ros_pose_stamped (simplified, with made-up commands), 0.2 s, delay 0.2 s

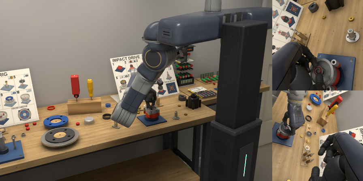R 462 -230 275, 0 0 -100, 48 88 0, 15, tips 17 25 106, 17 68 108, 6 44 74, -10 40 66, -21 39 60. L 438 -23 72, -7 4 -100, -50 87 7, 7, tips 18 -31 107, 18 -62 108, 6 -44 64, -10 -42 57, -22 -42 52. Base. Camera -751 888 743, 77 -53 -36, -57 -82 -2
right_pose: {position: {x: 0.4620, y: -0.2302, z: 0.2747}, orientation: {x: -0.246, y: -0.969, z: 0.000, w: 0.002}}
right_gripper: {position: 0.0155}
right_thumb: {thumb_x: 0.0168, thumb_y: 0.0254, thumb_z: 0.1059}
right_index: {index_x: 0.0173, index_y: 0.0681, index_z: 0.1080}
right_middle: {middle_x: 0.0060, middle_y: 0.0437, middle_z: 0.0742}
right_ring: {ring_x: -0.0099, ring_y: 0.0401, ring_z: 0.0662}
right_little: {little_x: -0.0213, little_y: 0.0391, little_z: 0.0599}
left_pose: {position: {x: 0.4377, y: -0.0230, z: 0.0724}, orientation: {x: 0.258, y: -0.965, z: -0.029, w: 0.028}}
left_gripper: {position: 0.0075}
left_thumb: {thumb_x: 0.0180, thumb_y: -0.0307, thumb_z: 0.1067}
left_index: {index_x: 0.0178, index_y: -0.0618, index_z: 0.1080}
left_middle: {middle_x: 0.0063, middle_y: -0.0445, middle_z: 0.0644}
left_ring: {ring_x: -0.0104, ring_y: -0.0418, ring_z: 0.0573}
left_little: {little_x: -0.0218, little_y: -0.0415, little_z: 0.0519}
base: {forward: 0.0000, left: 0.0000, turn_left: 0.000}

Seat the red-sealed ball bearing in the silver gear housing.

right_pose: {position: {x: 0.4617, y: -0.2303, z: 0.2749}, orientation: {x: -0.246, y: -0.969, z: 0.000, w: 0.002}}
right_gripper: {position: 0.0154}
right_thumb: {thumb_x: 0.0168, thumb_y: 0.0253, thumb_z: 0.1059}
right_index: {index_x: 0.0173, index_y: 0.0682, index_z: 0.1081}
right_middle: {middle_x: 0.0060, middle_y: 0.0438, middle_z: 0.0747}
right_ring: {ring_x: -0.0099, ring_y: 0.0395, ring_z: 0.0659}
right_little: {little_x: -0.0210, little_y: 0.0391, little_z: 0.0602}
left_pose: {position: {x: 0.4377, y: -0.0222, z: 0.0672}, orientation: {x: 0.258, y: -0.965, z: -0.028, w: 0.028}}
left_gripper: {position: 0.0000}
left_thumb: {thumb_x: 0.0178, thumb_y: -0.0343, thumb_z: 0.1046}
left_index: {index_x: 0.0189, index_y: -0.0578, index_z: 0.1065}
left_middle: {middle_x: 0.0063, middle_y: -0.0446, middle_z: 0.0645}
left_ring: {ring_x: -0.0105, ring_y: -0.0420, ring_z: 0.0572}
left_little: {little_x: -0.0211, little_y: -0.0407, little_z: 0.0524}
base: {forward: 0.0001, left: 0.0002, turn_left: 0.000}
